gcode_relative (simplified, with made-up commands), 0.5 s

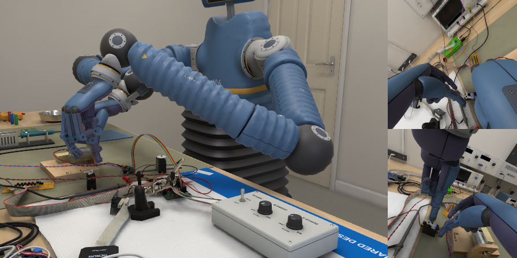R 748 325 68, 33 35 -88, 92 -31 22, 19, tips 16 16 144, 15 65 142, 6 35 80, -9 31 71. L 760 372 95, -8 -2 -100, -98 -20 8, 17, tips 16 -18 145, 15 -64 142, 6 -36 76, -9 -31 70. Camera 996 1144 292, -55 -81 -19, -83 56 1

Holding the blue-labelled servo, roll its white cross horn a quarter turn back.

T1 G91 G1 X5.1 Y19.6 Z-30.1 A-0.1 B0.1 C0.4 S17.2
T2 G91 G1 X0.1 Y-0.3 Z0.0 A0.0 B0.0 C0.0 S15.5
